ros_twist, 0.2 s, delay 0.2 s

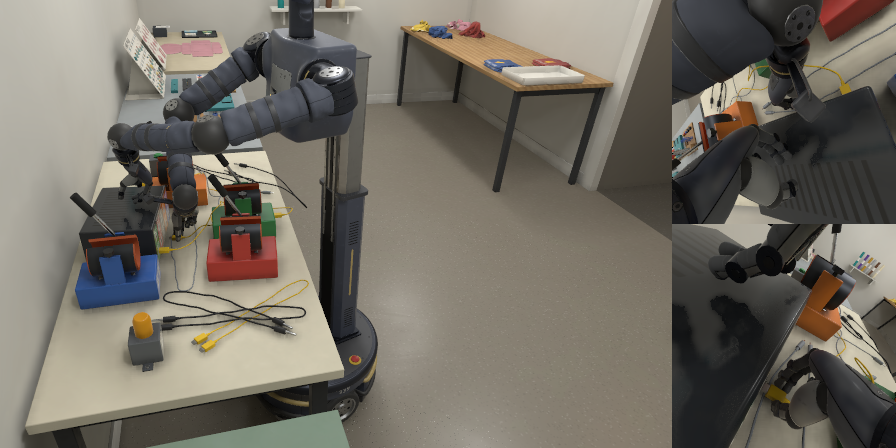R 440 -108 817, 17 -6 -98, -34 -94 0, 16, tips 15 30 125, 24 61 126, 6 60 126, -10 40 66, -22 39 59. L 560 -147 965, 50 -29 -82, 87 15 47, 28, tips 15 -25 124, 23 -68 126, 6 -68 125, -10 -40 66, -22 -39 60. Base. Camera 737 1316 1711, -45 -72 -52, -86 51 4

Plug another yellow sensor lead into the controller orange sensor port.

right_twist: {linear: {x: 0.000, y: 0.000, z: 0.000}, angular: {x: 0.00, y: 0.00, z: 0.00}}
right_gripper: {position: 0.000}
right_thumb: {thumb_x: 0.000, thumb_y: 0.011, thumb_z: -0.003}
right_index: {index_x: -0.001, index_y: -0.006, index_z: -0.001}
right_middle: {middle_x: 0.000, middle_y: -0.007, middle_z: -0.002}
right_ring: {ring_x: 0.000, ring_y: 0.000, ring_z: -0.006}
right_little: {little_x: 0.000, little_y: 0.000, little_z: -0.005}
left_twist: {linear: {x: 0.000, y: 0.000, z: 0.000}, angular: {x: 0.00, y: 0.00, z: 0.00}}
left_gripper: {position: 0.028}
left_thumb: {thumb_x: 0.000, thumb_y: 0.000, thumb_z: 0.000}
left_index: {index_x: 0.000, index_y: 0.000, index_z: 0.000}
left_middle: {middle_x: 0.000, middle_y: 0.000, middle_z: 0.000}
left_ring: {ring_x: 0.000, ring_y: 0.000, ring_z: 0.000}
left_little: {little_x: 0.000, little_y: 0.000, little_z: 0.000}
cmd_vel: {linear: {x: 0.000, y: 0.000}, angular: {z: 0.00}}
